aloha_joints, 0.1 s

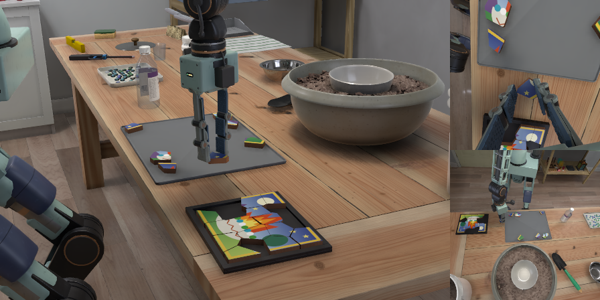R joints -4 44 -12 117 23 21 27, 450 -44 71, 0 0 -100, 80 61 0, 35. Torso joints 270. Base. Camera 359 -1178 510, 9 93 -37, 99 -11 -3
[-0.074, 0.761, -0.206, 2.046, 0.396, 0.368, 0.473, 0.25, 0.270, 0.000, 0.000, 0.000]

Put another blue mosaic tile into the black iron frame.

[0.074, 0.782, -0.163, 1.937, 0.271, 0.437, 0.236, 0.19, 0.270, 0.000, 0.000, 0.000]
